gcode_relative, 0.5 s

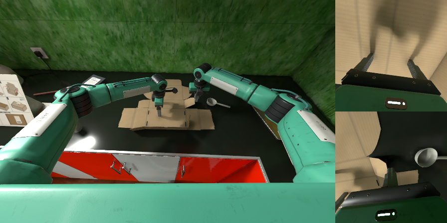R 691 -188 57, 1 -1 -100, -4 -100 1, 0. L 656 44 15, 0 1 -100, -100 5 0, 101. Base. Head 0 52. Camera 129 -2 653, 62 0 -79, -1 -100 0

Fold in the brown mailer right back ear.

T1 G91 G1 X-1.2 Y-26.8 Z-39.2 A0.0 B0.0 C0.0 S0.2
T2 G91 G1 X0.0 Y0.4 Z0.0 A0.0 B0.0 C0.0 S101.0
M100 (base) 0.0 0.3 0.1
